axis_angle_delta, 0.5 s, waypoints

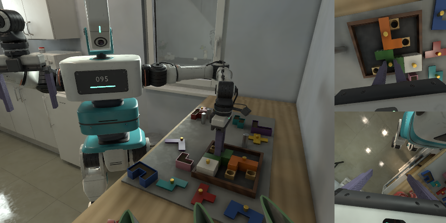R 285 -215 304, 0 0 -100, 0 100 0, 128. L 334 448 72, 0 0 -100, 77 -64 0, 24. Base. Camera 983 119 537, -91 16 -38, 18 98 -1

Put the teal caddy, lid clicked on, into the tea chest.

right position: 0.0 0.0 0.0
left position: 1.3 -3.3 2.7; rotation: 0.10 -0.99 0.08 0.1
base: 0.0 0.0 0.0
